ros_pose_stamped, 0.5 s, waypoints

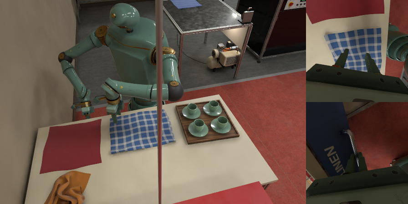R 503 -73 703, 42 49 -77, -50 -58 -64, 10. L 480 193 927, 0 -1 -100, -90 -44 1, 50. Base. Camera 976 823 1774, -57 -44 -69, -59 80 -2
right_pose: {position: {x: 0.5032, y: -0.0730, z: 0.7028}, orientation: {x: -0.882, y: 0.325, z: -0.118, w: 0.319}}
right_gripper: {position: 0.0098}
left_pose: {position: {x: 0.4801, y: 0.1935, z: 0.9270}, orientation: {x: 0.849, y: -0.528, z: 0.001, w: 0.005}}
left_gripper: {position: 0.0501}
base: {forward: 0.0000, left: 0.0000, turn_left: 0.000}

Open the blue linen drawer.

right_pose: {position: {x: 0.4964, y: -0.0806, z: 0.7028}, orientation: {x: -0.882, y: 0.325, z: -0.119, w: 0.320}}
right_gripper: {position: 0.0000}
left_pose: {position: {x: 0.4802, y: 0.1944, z: 0.9264}, orientation: {x: 0.847, y: -0.532, z: 0.001, w: 0.005}}
base: {forward: 0.0000, left: 0.0001, turn_left: 0.000}
